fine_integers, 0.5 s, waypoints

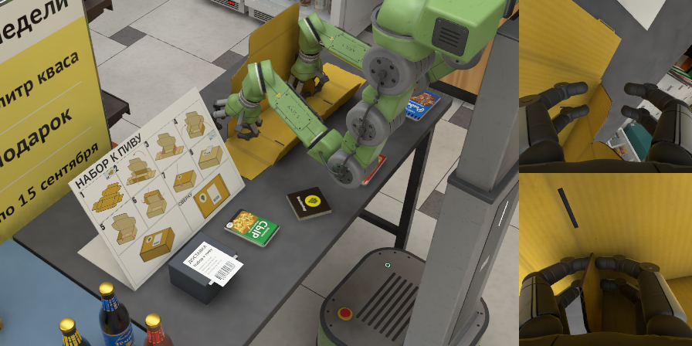R 524 -111 -2, 11 -3 -99, 23 97 -1, 0, tips 18 -21 126, 18 -5 126, -18 -2 129, -18 -17 128. L 544 201 59, 45 0 -89, 79 48 39, 45, tips 19 31 130, 18 -30 130, -18 -31 130, -18 31 130. Base. Camera -436 1265 1298, 45 -55 -70, -77 -64 0
52427,-11133,-198,3439,30122,-271,4,1848,-2124,12630,1842,-520,12576,-1842,-151,12863,-1842,-1727,12795,54445,20095,5885,13931,23410,3323,4546,1857,3104,13039,1842,-3043,13030,-1842,-3096,13025,-1842,3104,13028,0,0,0

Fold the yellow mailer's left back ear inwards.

52247,-11258,-1524,3540,30152,-225,0,1849,-1663,12748,1842,-1045,12303,-1842,-988,12427,-1842,-1153,12628,54959,19287,4178,13652,23697,3234,4575,1858,3092,13017,1842,-3133,13056,-1842,-3132,13046,-1842,3134,13082,-6,28,2
